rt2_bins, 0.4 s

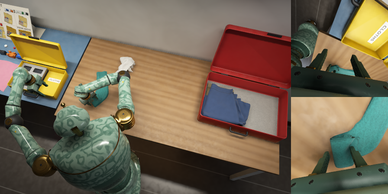R 465 -140 21, 4 -20 -98, 18 -96 20, 57. L 635 103 170, -15 -22 -96, 82 -57 0, 66. Base. Camera -325 -123 1457, 38 -22 -90, -54 -84 -2

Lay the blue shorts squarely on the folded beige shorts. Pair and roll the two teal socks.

0 128 128 123 128 128 128 123 128 128 128 128 128 128 102 128 128 128
